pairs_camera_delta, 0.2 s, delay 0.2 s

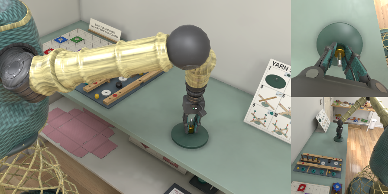R 190 122 1596, -2 80 60, -100 4 -9, 26. Base. Camera 1109, 2 -80 -60

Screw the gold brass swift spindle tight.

position x=+0 y=+1 z=+0 rotation rx=-1.2 ry=+38.7 rz=+29.7 grip=-26 | base forward=+0 left=+0 turn_left=+0.0
